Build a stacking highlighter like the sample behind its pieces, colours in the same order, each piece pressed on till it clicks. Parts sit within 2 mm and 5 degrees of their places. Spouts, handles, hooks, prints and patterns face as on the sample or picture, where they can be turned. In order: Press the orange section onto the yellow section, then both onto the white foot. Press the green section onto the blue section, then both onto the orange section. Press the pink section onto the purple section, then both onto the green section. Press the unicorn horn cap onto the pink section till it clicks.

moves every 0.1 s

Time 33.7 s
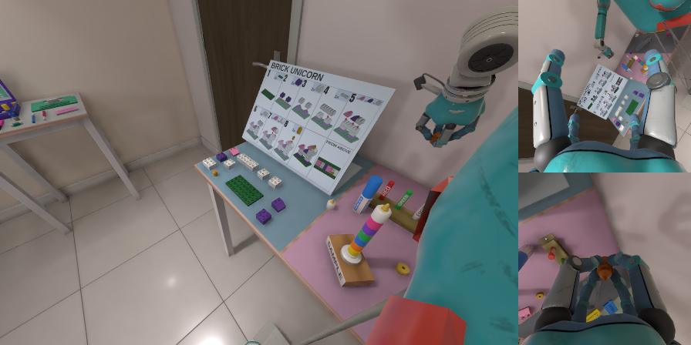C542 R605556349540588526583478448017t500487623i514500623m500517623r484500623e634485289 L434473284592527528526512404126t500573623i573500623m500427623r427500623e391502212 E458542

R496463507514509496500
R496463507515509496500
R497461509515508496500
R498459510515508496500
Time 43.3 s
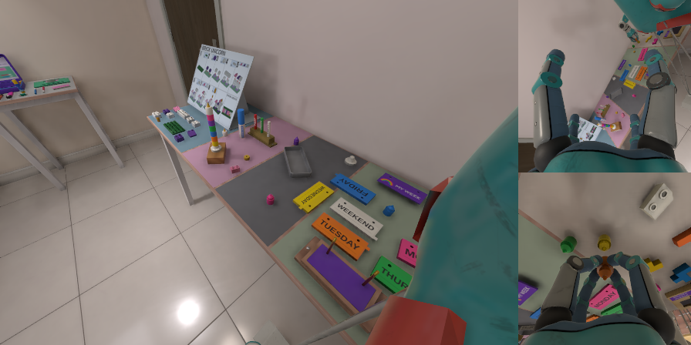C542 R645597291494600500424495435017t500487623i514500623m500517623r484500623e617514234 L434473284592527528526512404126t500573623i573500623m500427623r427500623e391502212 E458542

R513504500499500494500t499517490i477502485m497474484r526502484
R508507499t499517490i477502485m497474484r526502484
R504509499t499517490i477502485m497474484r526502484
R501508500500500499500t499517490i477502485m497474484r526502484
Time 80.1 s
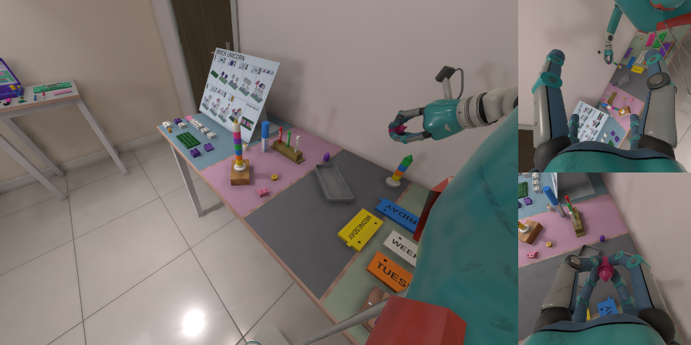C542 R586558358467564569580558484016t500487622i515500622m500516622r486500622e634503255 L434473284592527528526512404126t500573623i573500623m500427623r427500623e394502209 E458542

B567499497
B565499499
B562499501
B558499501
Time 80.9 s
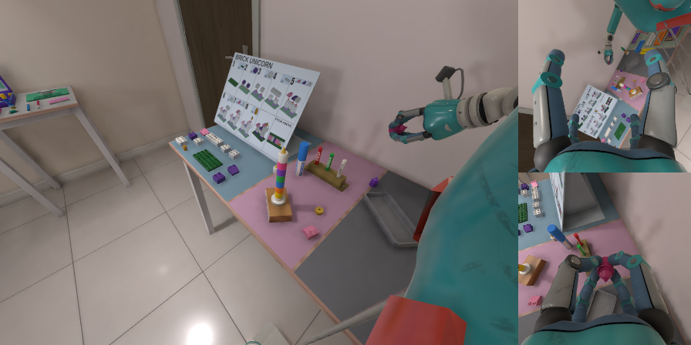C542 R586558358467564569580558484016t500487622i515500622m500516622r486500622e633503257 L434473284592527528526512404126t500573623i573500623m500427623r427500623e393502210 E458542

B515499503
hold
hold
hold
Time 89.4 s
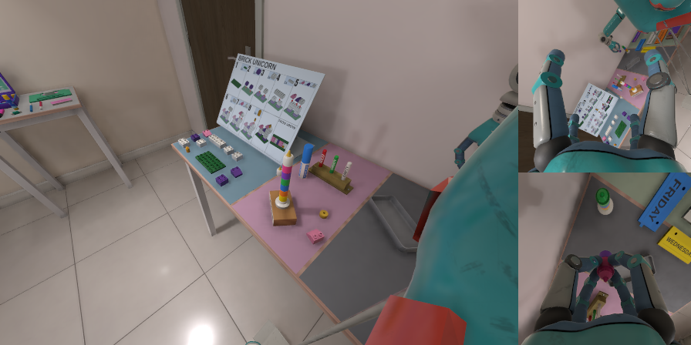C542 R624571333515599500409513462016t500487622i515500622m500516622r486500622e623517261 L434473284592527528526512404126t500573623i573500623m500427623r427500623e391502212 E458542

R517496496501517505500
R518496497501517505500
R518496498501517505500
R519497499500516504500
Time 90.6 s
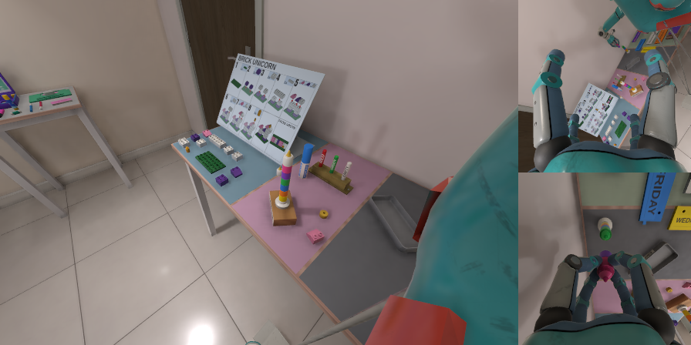C542 R642570332501600497400502507016t500487622i515500622m500516622r486500622e623517264 L434473284592527528526512404126t500573623i573500623m500427623r427500623e391502212 E458542

hold
hold
hold
hold
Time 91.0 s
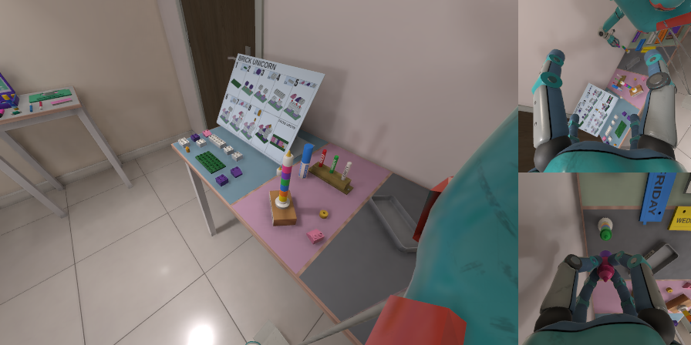C542 R642570332502600497400502507016t500487622i515500622m500516622r486500622e623517264 L434473284592527528526512404126t500573623i573500623m500427623r427500623e391502212 E458542

R499500500
hold
hold
hold
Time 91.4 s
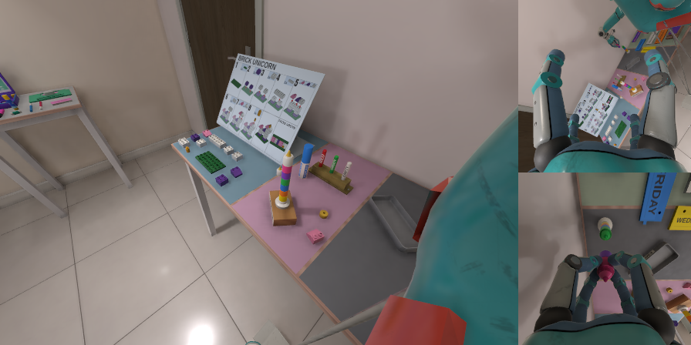C542 R642570332502600497400502507016t500487622i515500622m500516622r486500622e623517264 L434473284592527528526512404126t500573623i573500623m500427623r427500623e391502212 E458542

R505501494
R509504489
R510507487
R509508489
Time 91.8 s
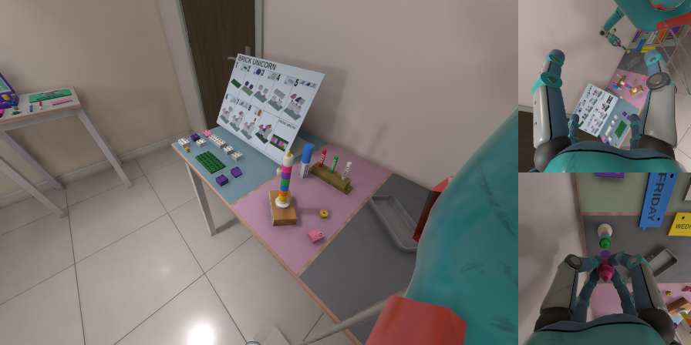C542 R645572328501600497400502507016t500487622i515500622m500516622r486500622e623517261 L434473284592527528526512404126t500573623i573500623m500427623r427500623e391502212 E458542

R506510493
R503510497e496506499
R501508499
R500505500i470500479m499469478r531500476
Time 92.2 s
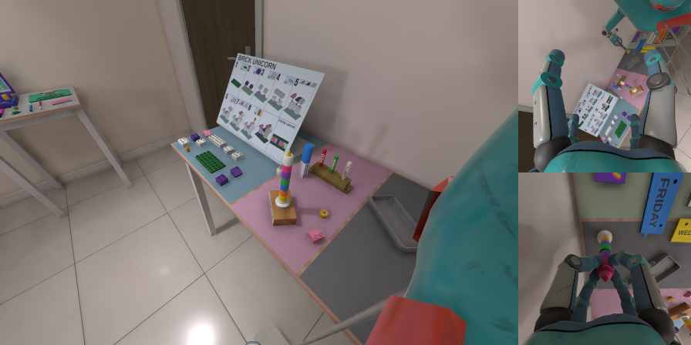C542 R647576326501600497400502507016t500487622i515500622m500516622r486500622e622518260 L434473284592527528526512404126t500573623i573500623m500427623r427500623e391502212 E458542

R500504500
R500504499
R500504499
R500504499
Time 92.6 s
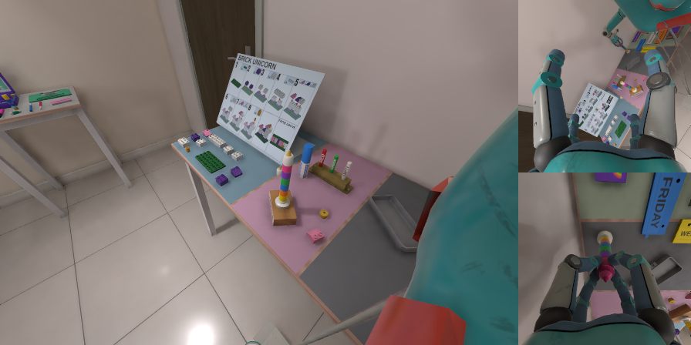C542 R647578327502600497400502507016t500487622i515500622m500516622r486500622e622519260 L434473284592527528526512404126t500573623i573500623m500427623r427500623e391502212 E458542

R500506499
R500508498
R499510498
R499511497
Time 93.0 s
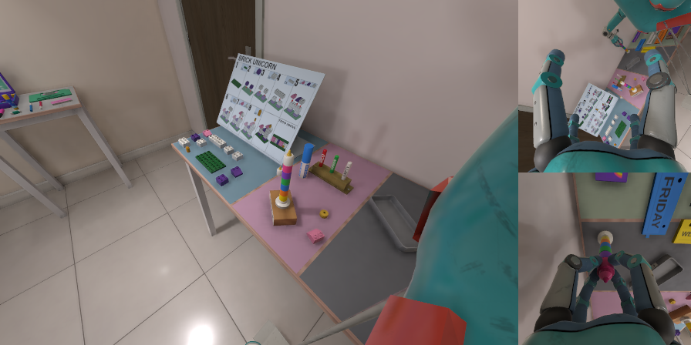C542 R647578327502600498400502506016t500487622i515500622m500516622r486500622e622519261 L434473284592527528526512404126t500573623i573500623m500427623r427500623e392502212 E458542

R499513497t500521486i469500478m500470479r530500478
R500515497
hold
hold
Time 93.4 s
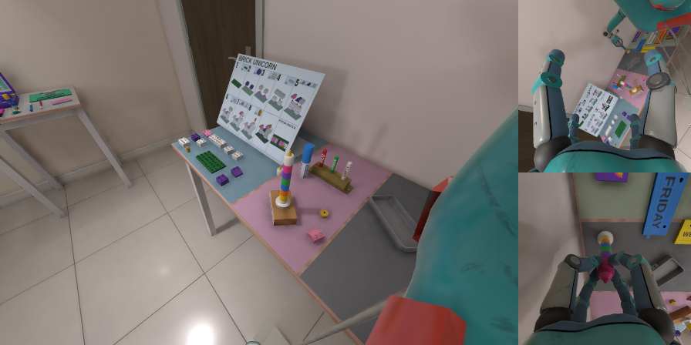C542 R647579327503600498400503506016t500487622i515500622m500516621r486500622e622519261 L434473284592527528526512404126t500573623i573500623m500427623r427500623e392502212 E458542

R499510497t500516490i476500485m500476486r524500485
R500507498t500506497i491500496m500491496r509500496
R501504499t500499500i501500500m500501500r499500500
R501501500t500498500i502500500m500502500r498500500
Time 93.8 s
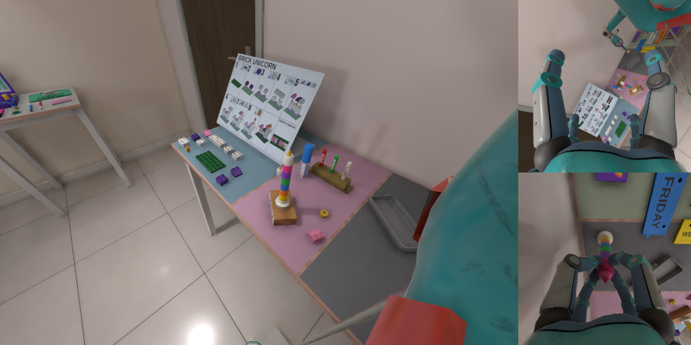C542 R647578327502600498400502506018t500486622i516500622m500517622r485500622e622519260 L434473284592527528526512404126t500573623i573500623m500427623r427500623e391502212 E458542

R500500500t500497500i503500500m500503500r497500500
R500498500t500496500i503500500m500503500r497500500
R500490499t500490501i509500501m500509501r490500501
R500479500i508500501m500508501
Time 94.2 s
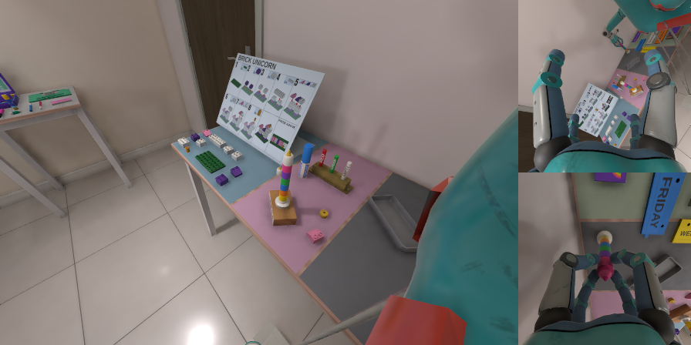C542 R646577326501600497400502507027t500480622i520500622m500521622r481500622e622518260 L434473284592527528526512404126t500573623i573500623m500427623r427500623e391502212 E458542

R499474500i506500501m500505501
R497474500501499501500
R488476502504497503500e500499494
R477478505506494504500
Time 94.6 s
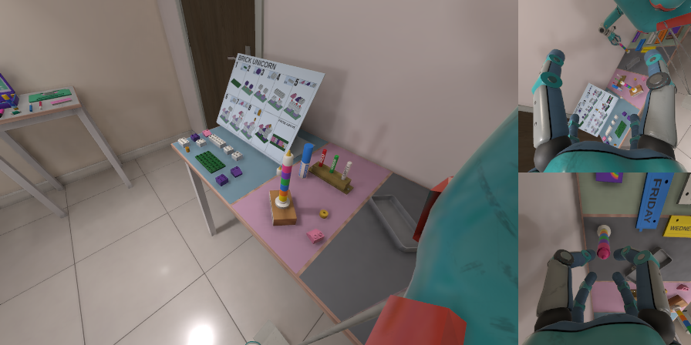C542 R644566327500600500400500505039t500474623i526500623m500526623r474500623e624515258 L434473284592527528526512404126t500573623i573500623m500427623r427500623e391502212 E458542

R466482507508492504500
R458484510511490505500
R456487511512489505500
R456490511512488505500
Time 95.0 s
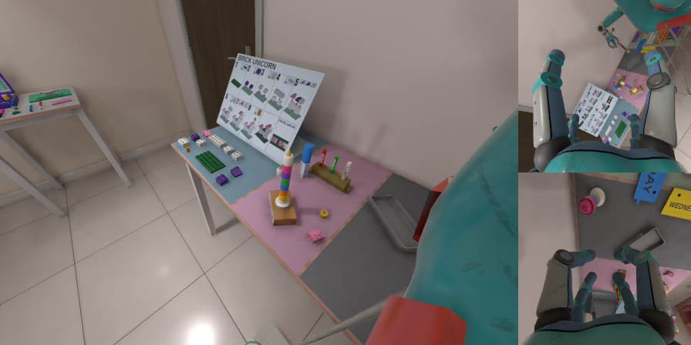C542 R627559332492599515401494490039t500474623i526500623m500526623r474500623e620519254 L434473284592527528526512404126t500573623i573500623m500427623r427500623e391502212 E458542

R456492511513488505500
R457493511513488504500
R459494511513488503500e484515496
R458495511513487502500e483515498
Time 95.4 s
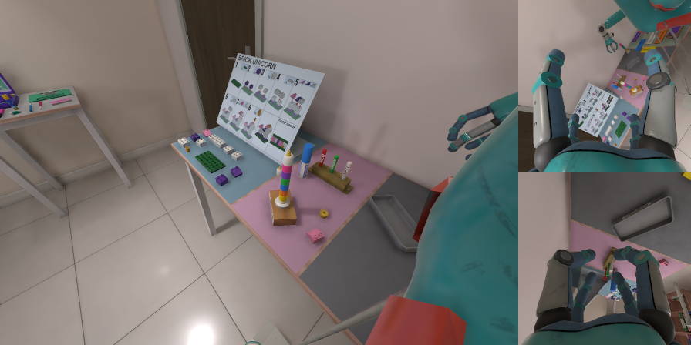C542 R608556337483593531405492470039t500474623i526500623m500526623r474500623e614524251 L434473284592527528526512404126t500573623i573500623m500427623r427500623e391502212 E458542

R458496512512487500500
R457497513512487499500
R455498514511486498500
R454498514510486497500
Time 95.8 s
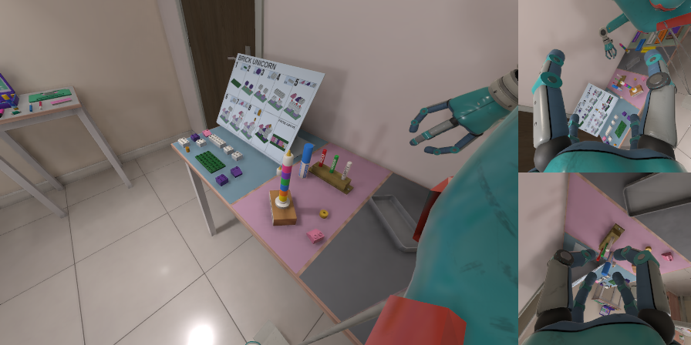C542 R588555343476587543413501451039t500474623i526500623m500526623r474500623e608530252 L434473284592527528526512404126t500573623i573500623m500427623r427500623e391502212 E458542

R452499516508485495500
R452500516506485494500
R452501516504485492500
R453502517502485491500
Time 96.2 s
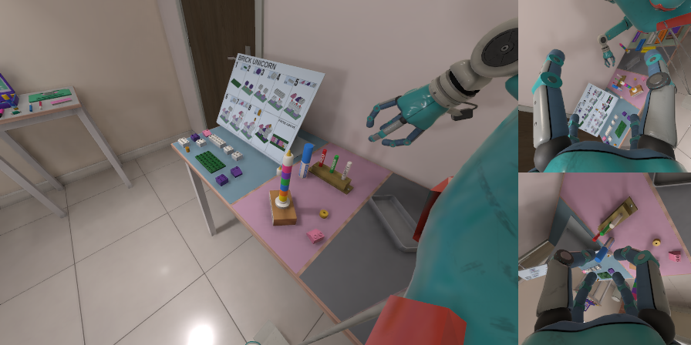C542 R567555350474585545427514433039t500474623i526500623m500526623r474500623e604534263 L434473284592527528526512404126t500573623i573500623m500427623r427500623e391502212 E458542

R454504517500485490500
R455506517498486490500
R457507517496487490500
R458509517494487490500
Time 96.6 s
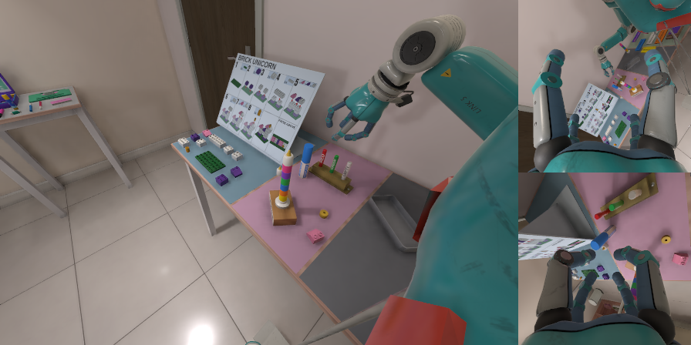C542 R547558358478590538446521418039t500474623i526500623m500526623r474500623e598537283 L434473284592527528526512404126t500573623i573500623m500427623r427500623e391502212 E458542

R459511517493487490500e484490554
R460513516492487490500e488482557
R463517516491488491500e480483551
R464522516491488492500e473484545
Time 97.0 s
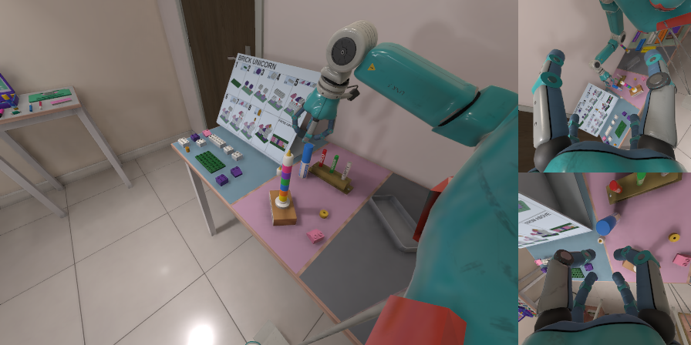C542 R529565365487596523466518407039t500474623i526500623m500526623r474500623e589531307 L434473284592527528526512404126t500573623i573500623m500427623r427500623e391502212 E458542

R466527515491488492500e467488537
R470533514490488492500
R475537511491489494500
R482537508492491495500
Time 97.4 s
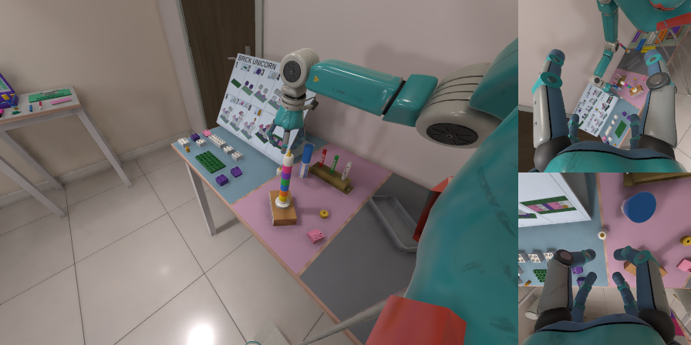C542 R517578370495599509483508402039t500474623i526500623m500526623r474500623e574527320 L434473284592527528526512404126t500573623i573500623m500427623r427500623e391502212 E458542

R490533505494493496500
R496528503496496498500
R499521501498498499500
R500514500
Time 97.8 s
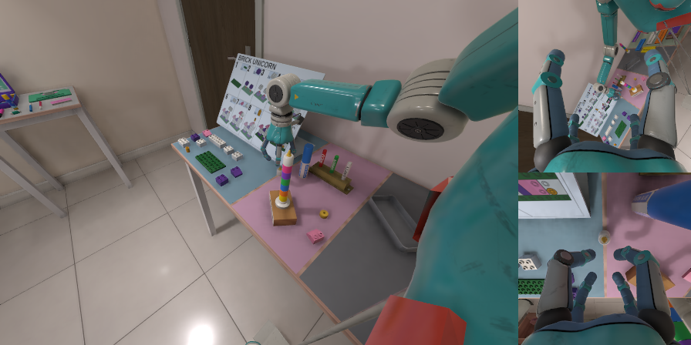C542 R513593372500600500493500400039t500474623i526500623m500526623r474500623e564527322 L434473284592527528526512404126t500573623i573500623m500427623r427500623e391502212 E458542

R500507499500500500500
R500502499
hold
hold
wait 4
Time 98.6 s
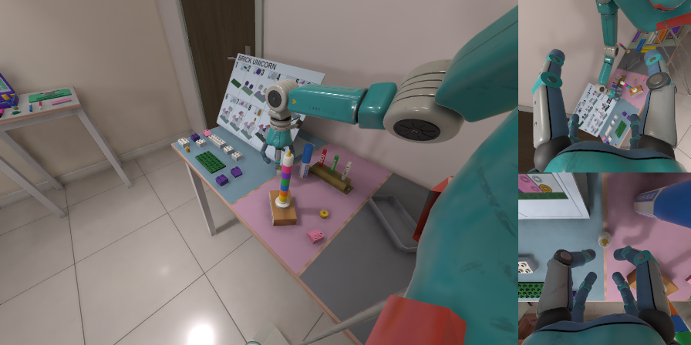C542 R512596372500600500493500400039t500474623i526500623m500526623r474500623e563527322 L434473284592527528526512404126t500573623i573500623m500427623r427500623e391502212 E458542

R502498499
hold
hold
R500499500
R502503502
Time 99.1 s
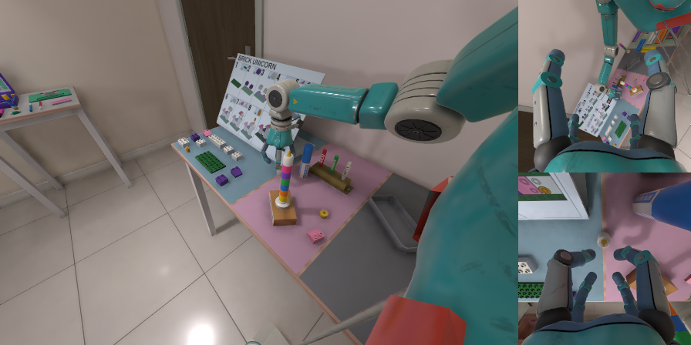C542 R513595372500600500493500400039t500474623i526500623m500526623r474500623e563527322 L434473284592527528526512404126t500573623i573500623m500427623r427500623e391502212 E458542

R507510506
R510518507
R509523505
R506522503
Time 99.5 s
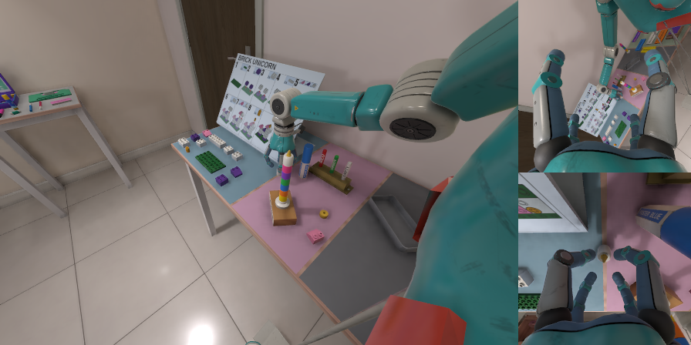C542 R516603375500600499493499400039t500474623i526500623m500526623r474500623e561527323 L434473284592527528526512404126t500573623i573500623m500427623r427500623e391502212 E458542

R502517501
R500510500
R501504500
R501500500
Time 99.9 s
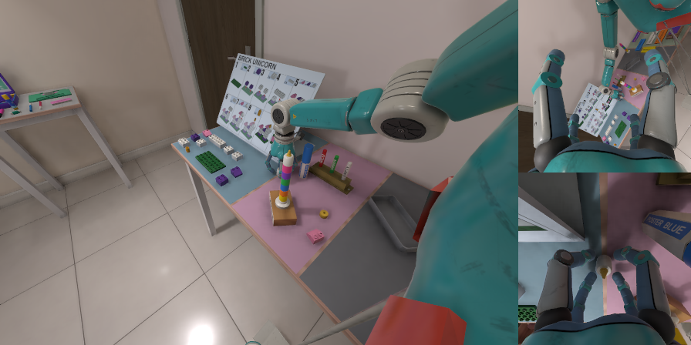C542 R517609376500600499493499400039t500474623i526500623m500526623r474500623e558527323 L434473284592527528526512404126t500573623i573500623m500427623r427500623e391502212 E458542

hold
R500499499
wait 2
Rt500505500i495500500m500496500r505500500
hold
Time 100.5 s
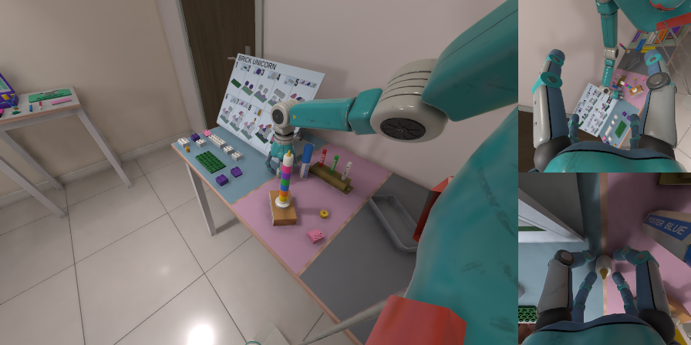C542 R517609376500600500493500400035t500476623i525500623m500525623r475500623e557527323 L434473284592527528526512404126t500573623i573500623m500427623r427500623e391502212 E458542

Rt500505500i495500500m500495500
Rt500505500i495500500m500495500r505500500
Rt500505500i495500500m500495500r505500500
Rt500505500i495500500m500495500r505500500
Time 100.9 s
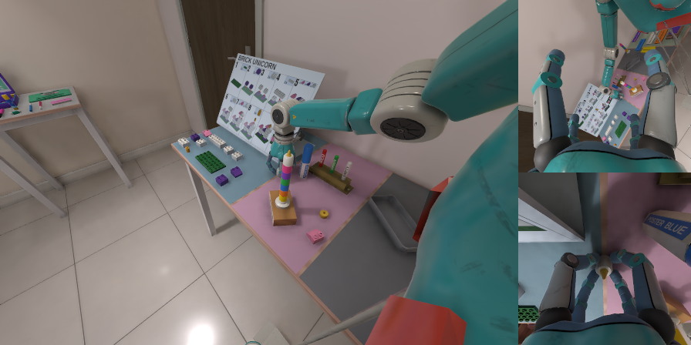C542 R516609376500600500493500400024t500482623i519500623m500519623r481500623e557527323 L434473284592527528526512404126t500573623i573500623m500427623r427500623e391502212 E458542

Rt500505500i495500500m500495500r505500500
Rt500505500i495500500m500495500r505500500
Rt500499500m500500499r501500500
Rt500509495i487500493m500486493r514500493
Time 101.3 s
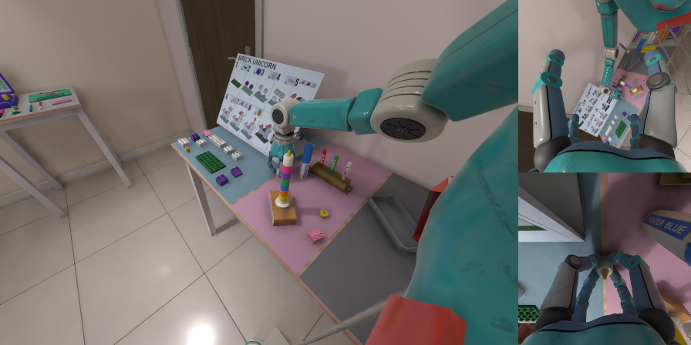C542 R516609376500600500493500400021t500484624i516500624m500518624r482500624e557527323 L434473284592527528526512404126t500573623i573500623m500427623r427500623e391502212 E458542

Rt500518489i475500484m500474484r526500484
Rt500524484i468500475m500467476r534500475
R500493499t500522485
R500484499501500500500t500521486i471500478m500467476r533500475
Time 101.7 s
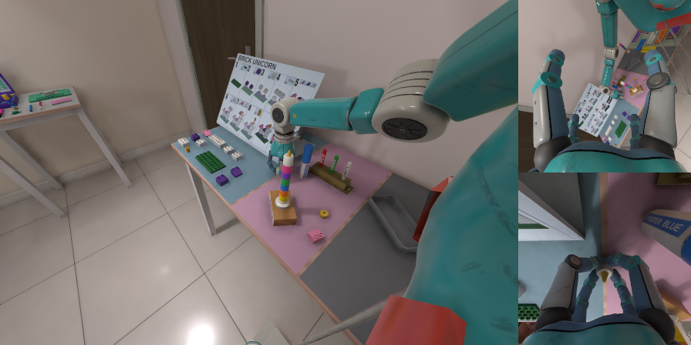C542 R516607375500600500493500400016t500488621i513500621m500517623r483500623e558527323 L434473284592527528526512404126t500573623i573500623m500427623r427500623e391502212 E458542

R499476496503502501500t500520487i472500480e517505494
R496469491504505503500
R497462485506508504500
R503457480508510505500
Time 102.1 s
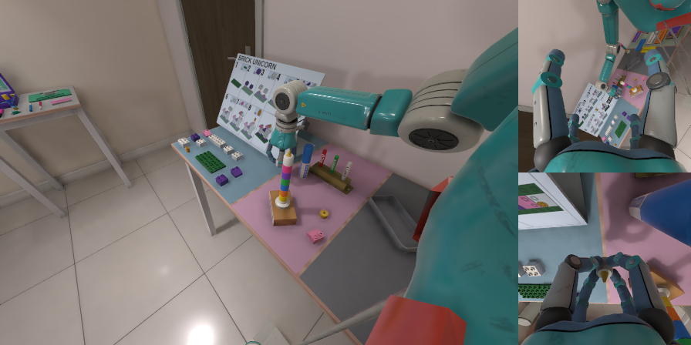C542 R515593371496600508484507402016t500487621i513500621m500517623r483500623e568529319 L434473284592527528526512404126t500573623i573500623m500427623r427500623e391502212 E458542

R511456476509511507500
R520459475509512508500e542507472
R527465475509513508500
R533471477508514508500i472501480m499467475r534501474
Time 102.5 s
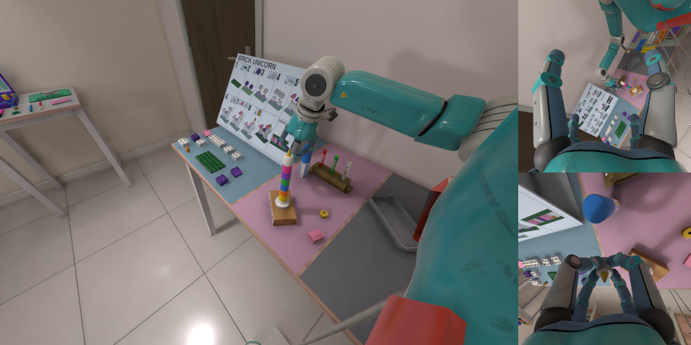C542 R525577361487596524464518408016t500487621i513500621m500517623r483500623e587532307 L434473284592527528526512404126t500573623i573500623m500427623r427500623e391502212 E458542

R537475480508514509500i472501480m499467475r534501474
R539479482507514510500i472501480m499467475r534501474
R541482482505514510500i472501480m499467475r534501474
R542485483504515509500i472501480m498467476r534501474
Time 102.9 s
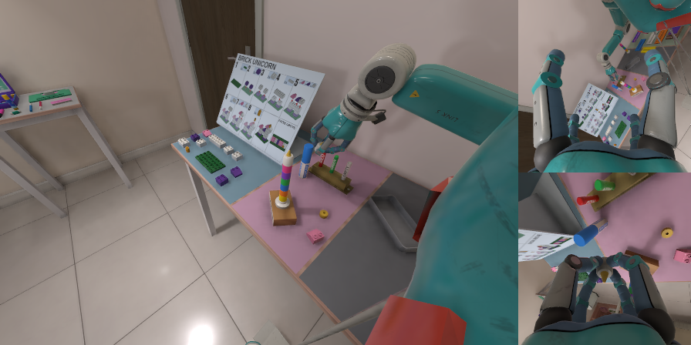C542 R542568354480591536442519420016t500487622i513500621m500517622r483500623e604531289 L434473284592527528526512404126t500573623i573500623m500427623r427500623e391502212 E458542

R545487484503515509500t500519488i473501481m498467476r534501474
R547488485501516509500i473502481m498467476r534501474
R547490486498516508500i473502481m498467476r534502474
R548491486496516507500i473502481m498467476r534502474
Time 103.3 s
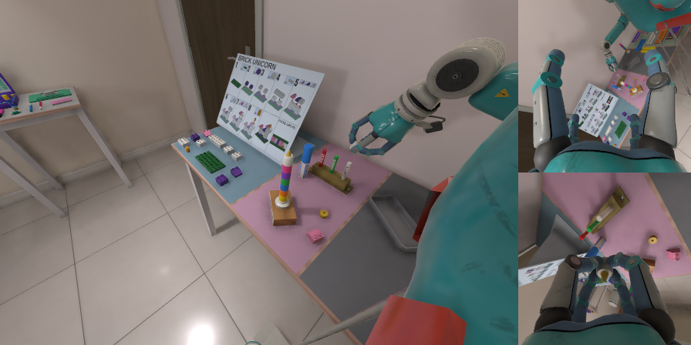C542 R563563348478589541423510437016t500487622i513500622m500517623r483500623e615526269 L434473284592527528526512404126t500573623i573500623m500427623r427500623e391502212 E458542

R548492488495515506500t499519488i473502481m498467476r534502474
R548493489493515505500t499519488i473502481m498467476r534502474
R548495489491516504500t499519488i473502481m498467476r534502474
R547496490490515502500t499519488i473502481m497467476r534502474
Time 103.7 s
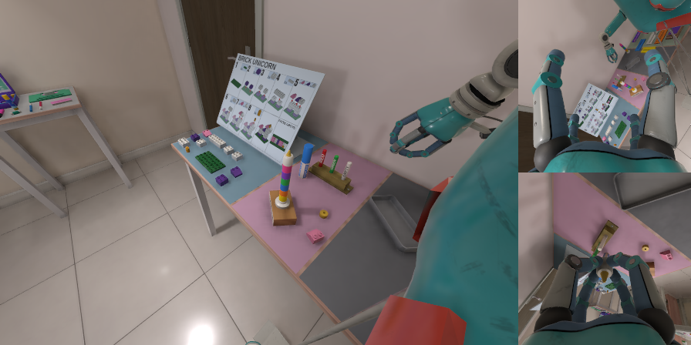C542 R584561342481592535410498457016t500487622i513500622m500517623r483500623e620520258 L434473284592527528526512404126t500573623i573500623m500427623r427500623e391502212 E458542

R546497491489514501500t499519488i473502481m497467475r534502473
R546497492489514500500t499519488i473502481m497467475r534502473
R546498492489514499500t499519488i473502481m497466475r534502474
R546499492488514497500t499519488i473502481m497467475r533502474
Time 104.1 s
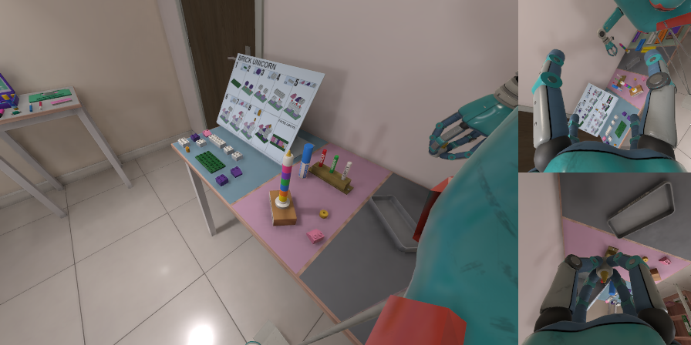C542 R604560338488597523403493478016t500487622i513500622m500517622r484500623e624514256 L434473284592527528526512404126t500573623i573500623m500427623r427500623e391502212 E458542

R548499492488514497500t499519488i473502481m497467475r533502474
R550500492488513496500t499519488i473503481m497467475r533502474
R548502493489512496500t499519488i473503481m497467475r533502474
R545502494491510496500t499519488i473503482m497467476r533502474
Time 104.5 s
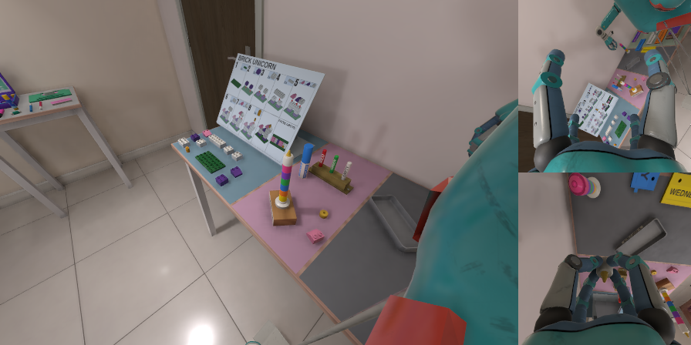C542 R626561335496600507400496498016t500487622i513500622m500517622r484500623e629508258 L434473284592527528526512404126t500573623i573500623m500427623r427500623e391502212 E458542

R540503494493508496500t499519488i473503482m497467475r534502474
R534503495495506497500t499519488i473503482m497467475r533502474
R525503497497504498500t499519488i473503481m497467475r533502474
R518503498t499519489i473503482m497467476r533503474
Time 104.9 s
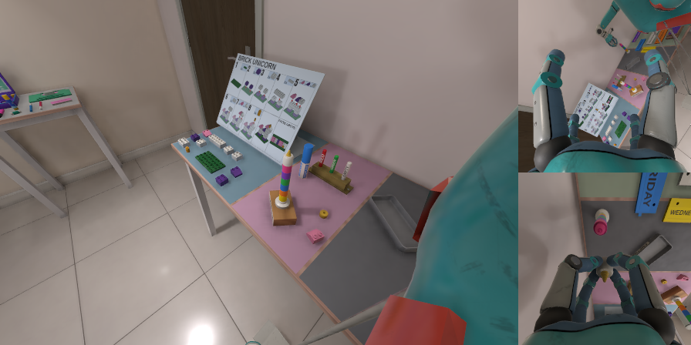C542 R639563333500600500400500506016t500487622i513500622m500517622r484500623e631505261 L434473284592527528526512404126t500573623i573500623m500427623r427500623e391502212 E458542

R511502499t499518489i473503482m497467476r533503474
R505501499t499519488i473503482m497467475r533503474
Rt499519488i473503482m497466475r533503474
Rt499519488i473503482m497466475r533503474
